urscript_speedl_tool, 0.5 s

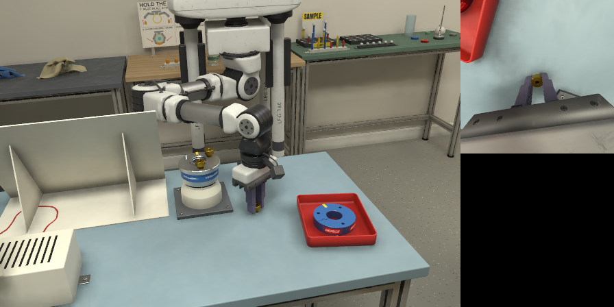R 40 570 846, 0 100 1, -70 0 -71, 20. Base. Camera 588, -2 45 89, 100 4 0

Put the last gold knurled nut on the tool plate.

speedl(in_tool([0.001, 0.000, -0.068, 0.00, 0.00, -0.34]), a=5)
rq_move(234)
set_base([0.000, 0.000, 0.000])
